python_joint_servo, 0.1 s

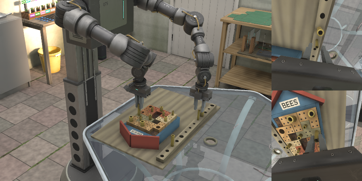R joints 75 1 -120 110 -66 -24 109, 328 -47 868, 0 0 -100, -100 2 0, 15. L joints 75 12 -118 61 -56 1 52, 570 176 826, 0 0 -100, 100 -2 0, 31. Torso joints 871. Base. Camera 1184 -1312 1772, -50 72 -47, 82 57 1
right.servo_j([1.310, 0.013, -2.086, 1.915, -1.160, -0.415, 1.904])
right.gripper.move(0.015)
left.servo_j([1.302, 0.202, -2.060, 1.063, -0.972, 0.017, 0.913])
left.gripper.move(0.031)
torso.move(0.871)
base.move(0.000, 0.000, 0.000)

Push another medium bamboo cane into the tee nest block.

right.servo_j([1.260, 0.015, -2.108, 1.848, -1.124, -0.441, 1.838])
right.gripper.move(0.000)
left.servo_j([1.281, 0.190, -2.066, 1.028, -0.956, 0.020, 0.899])
